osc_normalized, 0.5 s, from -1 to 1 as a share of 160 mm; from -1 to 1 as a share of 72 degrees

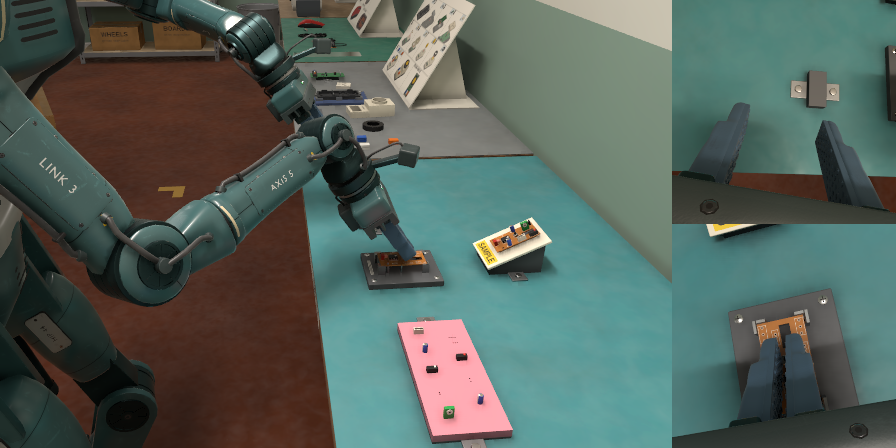R 566 -49 40, 56 -8 -82, -14 -99 0, 5. L 501 170 133, 57 -17 -81, -28 -96 1, 50. Base. Camera 279 -791 494, 21 86 -46, 97 -23 1

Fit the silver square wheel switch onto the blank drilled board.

[-0.001, -0.002, 0.028, 0.000, 0.000, 0.000, 1.00, 0.000, 0.000, 0.000, 0.000, 0.000, 0.000, 0.09, 0.000, 0.000, 0.000]
